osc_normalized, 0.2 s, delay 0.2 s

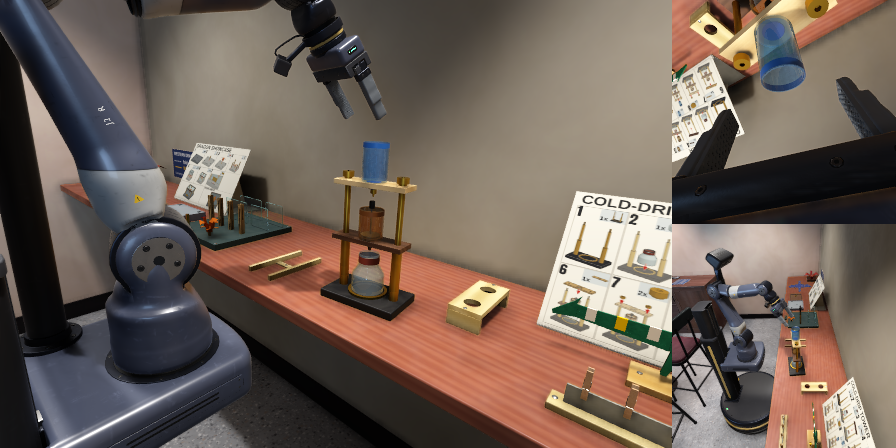R 399 -106 381, 56 -17 -81, 29 96 1, 90. Base. Camera -145 -534 360, 72 64 -27, 67 -74 4

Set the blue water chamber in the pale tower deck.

[-0.001, 0.001, 0.003, 0.000, 0.000, 0.000, -1.00, 0.000, 0.000, 0.000]
